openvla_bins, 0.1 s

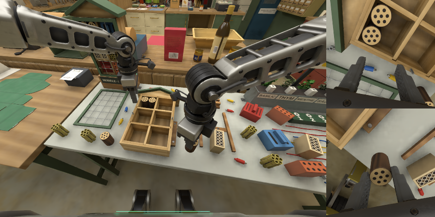R 96 102 350, 9 71 70, 65 -57 50, 35. L -125 -57 489, -1 66 75, 10 75 -66, 50. Base. Head 0 49. Camera 443, 0 -66 -75

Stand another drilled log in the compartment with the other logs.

116 114 133 128 128 128 63 112 138 118 128 131 129 116 128 128 128 128 128
